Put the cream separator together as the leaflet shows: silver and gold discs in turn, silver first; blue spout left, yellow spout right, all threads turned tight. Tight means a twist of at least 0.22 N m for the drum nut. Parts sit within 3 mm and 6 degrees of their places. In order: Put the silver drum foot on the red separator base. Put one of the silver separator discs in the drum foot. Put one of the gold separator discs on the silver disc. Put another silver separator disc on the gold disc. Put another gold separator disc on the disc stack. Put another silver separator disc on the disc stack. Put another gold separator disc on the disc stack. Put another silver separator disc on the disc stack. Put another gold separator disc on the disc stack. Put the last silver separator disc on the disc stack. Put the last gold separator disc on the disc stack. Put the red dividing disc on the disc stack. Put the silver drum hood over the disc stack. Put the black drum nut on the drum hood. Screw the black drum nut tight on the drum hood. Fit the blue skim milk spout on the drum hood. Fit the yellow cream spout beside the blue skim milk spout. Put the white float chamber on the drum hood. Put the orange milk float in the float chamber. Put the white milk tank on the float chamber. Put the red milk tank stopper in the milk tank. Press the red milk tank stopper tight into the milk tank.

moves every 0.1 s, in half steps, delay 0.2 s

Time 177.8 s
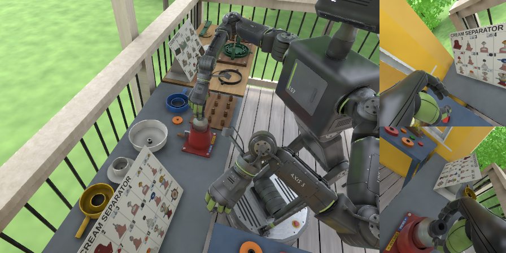C546 R511688453501600500464501407039t515520624i524573625m506573625r490540566l479539559e551622541 L518661327496600496579506561017t515469624i524437625m506437625r490460566l479461560e599641303

R501498498498410499500t500511501i500489500m500489501e456526461
R501498498497394501500t500506500i500495500m500495500
R503498499497404501500t501504499i500498499m500499499r500500499
R501496498498432499500t501509497i499497498m500500498r500500497l500500498e459506453
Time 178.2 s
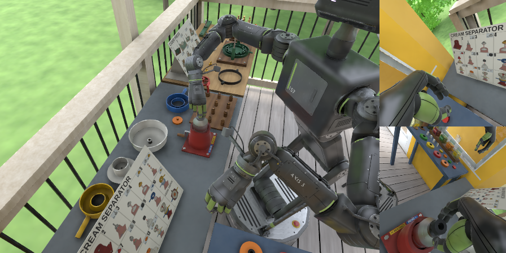C546 R510687454501600501521501402034t515522625i524570626m506571626r490540566l479539559e544624535 L518661327496600496579506561017t515469624i524437625m506437625r490460566l479461560e599641303

R502498501500490500500t502516495i499493497m500495497l501500497
R504498502502550501500t501515496i499492498r500500497
R505498504502586501500t501516496i499488498m500491498r500500497l501501497
R505498502502598501500t502515496r500500497e554482555
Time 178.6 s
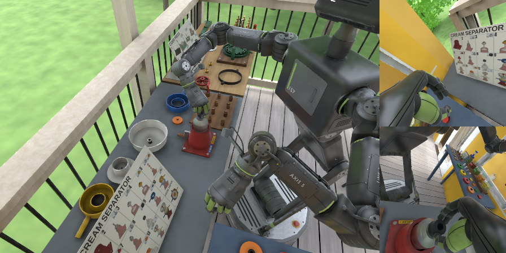C546 R510688453501600500562499421026t515528624i524569625m506568624r490540564l479539558e537627527 L518661327496600496579506561017t515469624i524437625m506437625r490460566l479461560e599641303

R505498502502596501500t503516496r500500497l500500498
R504498500500584500500t504516495r500500497l500500498
R503500499500576500500
R503500499502572501500t505517495i498490497r500501498l500501498
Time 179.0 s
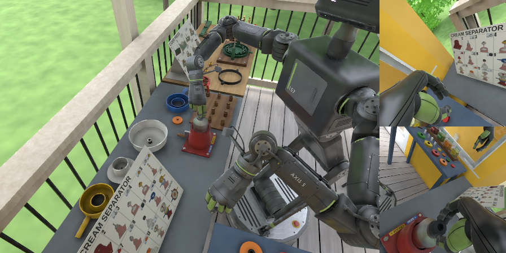C546 R510688453501600501500501400025t513527624i524567625m506566625r490540560l479540555e548624538 L518661327496600496579506561017t515469624i524437625m506437625r490460566l479461560e599641303

R504500500502572501500
R504500502502570501500
R504500502502570501500r499501499l500501499
R504500500502576501500
